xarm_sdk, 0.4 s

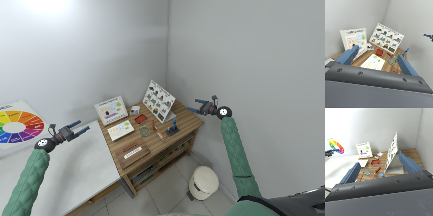R 729 -352 372, 75 64 -18, 64 -77 -6, 110. L 759 418 286, 69 -72 -11, -70 -70 13, 110. Base. Camera 143 -11 930, 72 -15 -68, -20 -98 0
right.set_servo_cartesian([728.6, -352.5, 371.6, -162.1, -79.1, 22.4])
right.set_gripper_position(850)
left.set_servo_cartesian([759.1, 418.2, 285.5, 129.2, -80.0, 5.0])
left.set_gripper_position(850)
base.move(0.0, 0.0, 0.0)

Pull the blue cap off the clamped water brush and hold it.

right.set_servo_cartesian([730.2, -351.7, 370.6, -162.3, -78.9, 22.6])
left.set_servo_cartesian([760.4, 418.7, 284.0, 129.0, -79.9, 5.3])
base.move(21.3, 24.5, -0.7)
